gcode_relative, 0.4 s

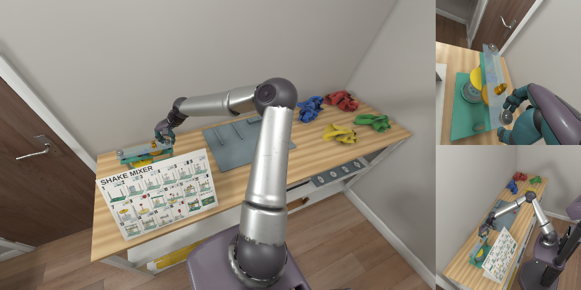R 617 134 223, -1 -2 -100, 66 75 -2, 33, tips 15 23 124, 24 71 125, 6 71 125, -10 41 66, -22 39 60. Base. Camera 15 124 833, 61 -24 -75, -37 -93 0

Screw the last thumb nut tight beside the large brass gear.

G91 G1 X0.6 Y0.4 Z-0.3 A-0.1 B0.1 C47.6 S33.7
